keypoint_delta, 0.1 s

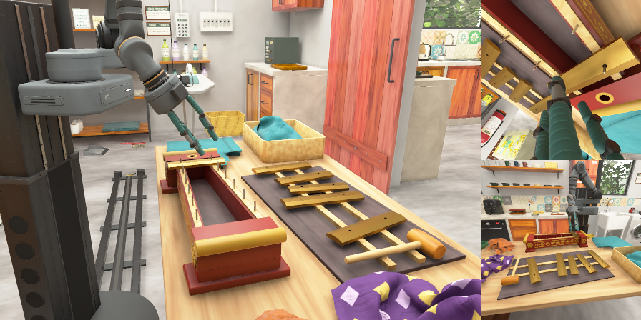R -102 286 990, 53 83 16, -81 55 -20, 54. Base. Camera 440, 0 32 95, 100 0 0

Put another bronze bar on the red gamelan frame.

R533488499500500499500500501 B500500500
